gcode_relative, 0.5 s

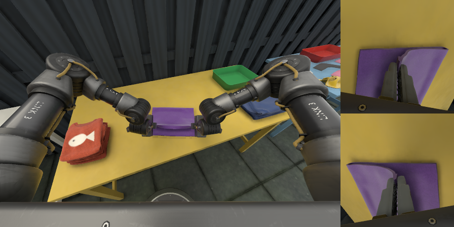R 512 -151 846, 56 6 -83, -83 1 -56, 4. L 518 109 845, 56 -8 -82, 82 -1 57, 4. Base. Camera 128 0 1418, 65 0 -76, 0 -100 0

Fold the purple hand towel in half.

T1 G91 G1 X-13.7 Y-0.9 Z-2.6 A0.0 B-0.3 C0.0 S0.0
T2 G91 G1 X-11.1 Y1.3 Z-1.6 A0.0 B0.0 C0.0 S0.0
